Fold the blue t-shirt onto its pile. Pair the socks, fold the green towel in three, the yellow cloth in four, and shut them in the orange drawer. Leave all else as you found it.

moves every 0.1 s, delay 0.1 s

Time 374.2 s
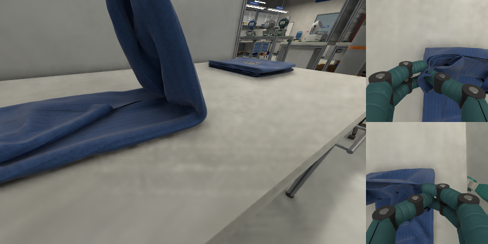C532 R492474299526595516551500414000t500500640i512501643m488506645e550416297 L465475345527595516551500414000t500504641i512492644m488491644e395423285 E500532

B480538500
B480537500
B480535500
B481534500
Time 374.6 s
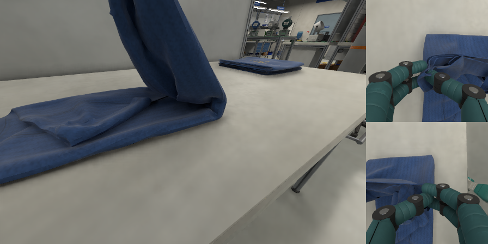C532 R492474299527595516551500414000t500500640i512501643m488506645e549416296 L465475345527595516551500414000t500504641i512492644m488491644e394423284 E500532

B483532500
B484530500
B485528500
B486525500
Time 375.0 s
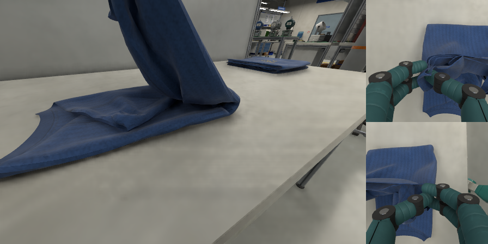C532 R492474299527595516551500414000t500500640i512501643m488506645e549416296 L465475345527595516551500414000t500504641i512492644m488491644e394423284 E500532

B487523500
B489520500
B491516500
B493512500
